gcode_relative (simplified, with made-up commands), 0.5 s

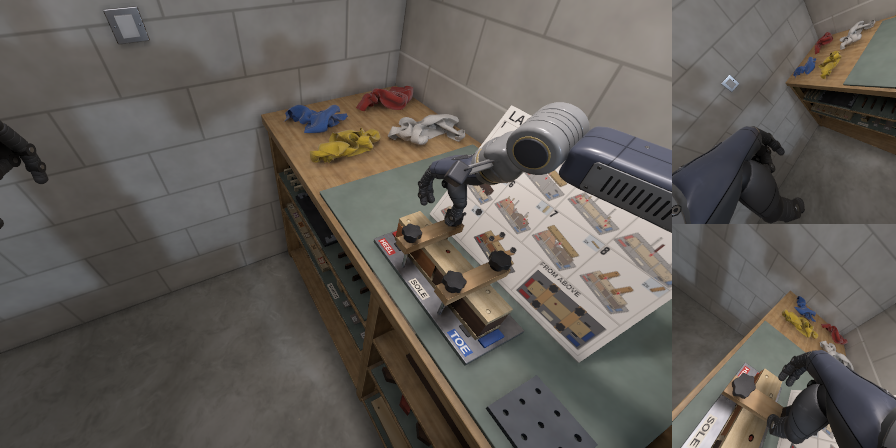R 553 -194 178, 0 -1 -100, 90 43 0, 48, tips 15 15 124, 23 79 125, 6 79 125, -10 40 66, -22 39 59. L 402 383 341, 0 0 -100, -100 0 0, 44, tips 15 -6 124, 15 -87 125, 6 -44 74, -10 -40 66, -21 -39 59. Base. Head 0 46. Camera 113 1 592, 69 0 -72, 0 -100 0

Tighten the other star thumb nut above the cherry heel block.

T1 G91 G1 X-13.2 Y27.3 Z-3.4 A0.0 B0.2 C34.3 S48.4
